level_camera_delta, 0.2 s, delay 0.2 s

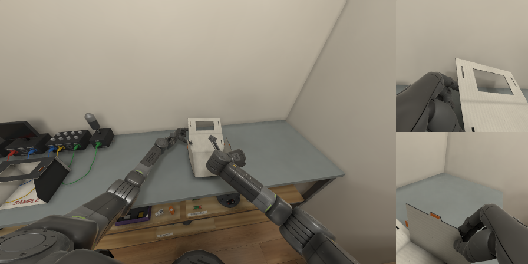R 179 541 439, 6 87 49, 94 -21 25, 0, tips 16 41 124, 21 53 126, 5 50 125, -12 45 121, -28 49 109. L -57 581 652, 80 52 29, 18 25 -95, 63, tips 16 8 123, 16 -97 126, 6 -44 74, -10 -40 66, -21 -39 59. Base. Camera 1466, 0 64 77, 100 0 0

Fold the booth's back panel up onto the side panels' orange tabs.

R499506500500500499500t495513495i498489496m500496498r500499499l500501500 L500494489524502496499t500499500i500501500m500500500r500500500l501500499
